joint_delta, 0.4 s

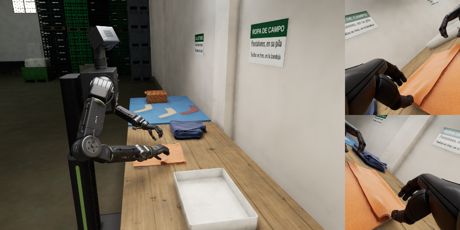R joints -21 48 -28 116 48 0 -12, 363 -140 864, 40 43 -81, 69 45 57, 29, tips 13 19 105, 18 60 105, 4 60 105, -10 60 102, -23 62 92. L joints -21 49 -28 116 12 1 24, 363 145 864, 40 -43 -81, -69 45 -57, 29, tips 13 -19 104, 17 -60 105, 3 -60 105, -10 -60 102, -23 -62 92. Torso joints 813. Base. Camera 234 -1405 1470, 14 95 -28, 99 -15 -1

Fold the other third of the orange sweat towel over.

R488500507507497502497501t500500500i500500500m500500500r500500500l500500499 L487499509507497502496501t500501500i500500500m500500500r500500500l500500500 B482500500
